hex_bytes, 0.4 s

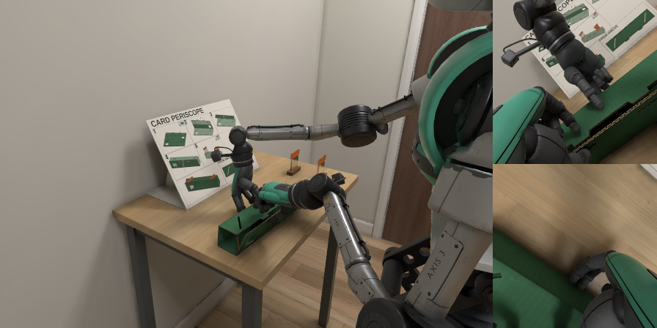R 36 488 841, 61 63 -48, -50 77 39, 61, tips 14 6 124, 24 82 125, 6 82 125, -10 40 67, -19 35 61. L 60 454 762, -28 92 28, 66 40 -64, 14, tips 15 -25 124, 15 -64 125, 7 -44 74, -10 -40 65, -22 -39 59. Base. Camera 530, 0 38 93, 100 -1 0

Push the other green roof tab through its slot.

80080080080080080083C80080080080080080080080080080080080080080080080182D8229777E77F9DFE8037D7802800800800800800800800800800800800800800800800
